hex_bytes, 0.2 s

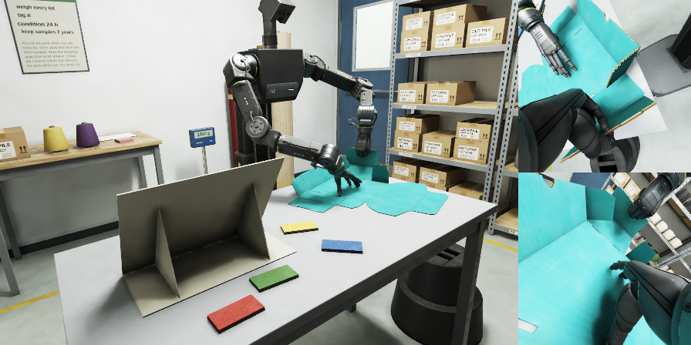R 312 481 1264, 5 100 1, 74 -4 67, 81, tips -16 -20 91, 20 108 93, -11 113 97, -19 113 90, -33 105 70. L 455 398 1488, 29 86 43, 47 -52 72, 0, tips 15 -25 93, 20 -26 76, 6 -38 53, -9 -36 47, -18 -35 42. Base. Camera 1281, -2 29 96, 100 5 0

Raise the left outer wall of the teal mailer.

8008008008008008000008008008008008008008008008008008008008008008008117287898A780D7F4FFF800800800800800800800800800800800800800800800800800800
